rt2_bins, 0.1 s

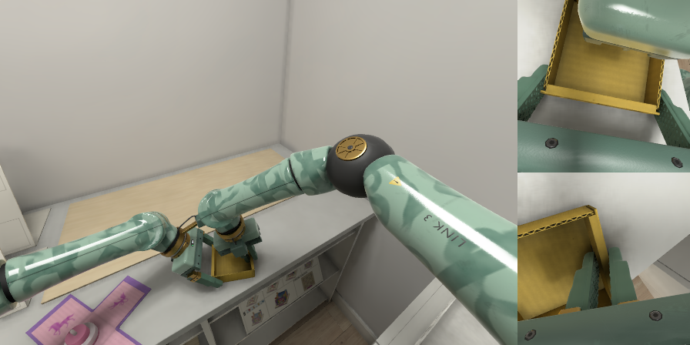R 505 -53 26, 0 -32 -95, -1 -95 32, 13. L 507 41 18, 0 -62 -78, -100 1 0, 102. Base. Camera 178 -16 529, 81 -15 -56, -18 -98 0

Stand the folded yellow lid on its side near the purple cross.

0 128 128 130 128 128 128 241 128 128 128 128 128 128 34 128 128 128
